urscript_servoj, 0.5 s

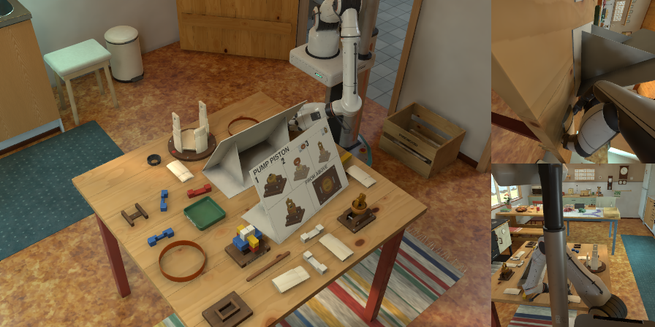R joints -58 48 105 -86 88 61, 448 226 16, -6 -81 -58, 100 -8 0, 31, tips 20 31 176, 21 104 178, 9 62 97, -14 57 87, -30 57 78. Torso joints 535. Base. Camera 1768 1544 1464, -46 -58 -68, -78 62 0
servoj([-1.0118, 0.8330, 1.8380, -1.5028, 1.5364, 1.0694])
rq_move(198)
set_thumb([0.020, 0.031, 0.176])
set_index([0.021, 0.104, 0.178])
set_middle([0.009, 0.062, 0.097])
set_ring([-0.014, 0.057, 0.087])
set_little([-0.030, 0.057, 0.078])
set_torso([0.535])
set_base([0.000, 0.000, 0.0000])

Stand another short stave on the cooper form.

servoj([-1.0189, 0.7657, 1.8826, -1.4905, 1.5467, 1.0430])
rq_move(225)
set_thumb([0.024, 0.063, 0.168])
set_index([0.026, 0.071, 0.169])
set_middle([0.009, 0.062, 0.090])
set_ring([-0.015, 0.059, 0.081])
set_little([-0.030, 0.059, 0.073])
set_base([0.000, 0.000, -0.0005])
